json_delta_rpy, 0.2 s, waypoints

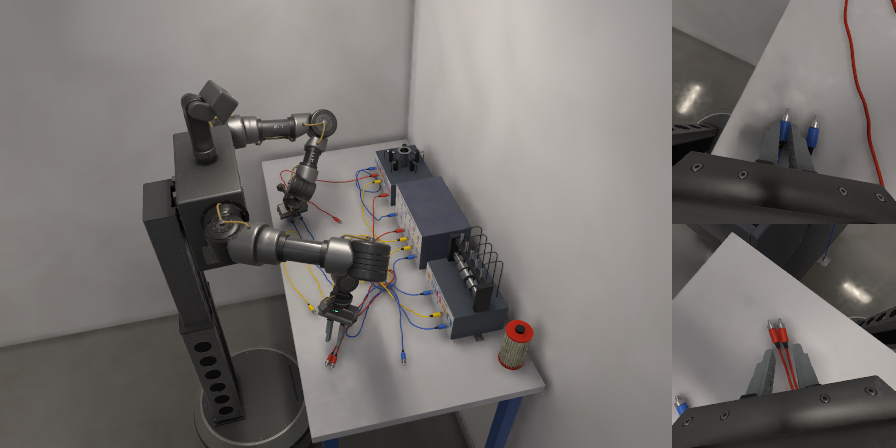R 311 -369 62, -29 -35 -89, -77 64 0, 26. L 297 275 18, -7 45 -89, 99 17 0, 13. Base. Camera 133 -1316 1413, 16 72 -67, 97 -25 -4

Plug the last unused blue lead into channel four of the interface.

{"right": {"position": {"x": -0.2, "y": 0.2, "z": 0.2}}, "left": {"position": {"x": 1.5, "y": -1.8, "z": 11.9}, "rotation": {"roll": 0.0, "pitch": 0.0, "yaw": -0.5}, "grip": 0.00}}
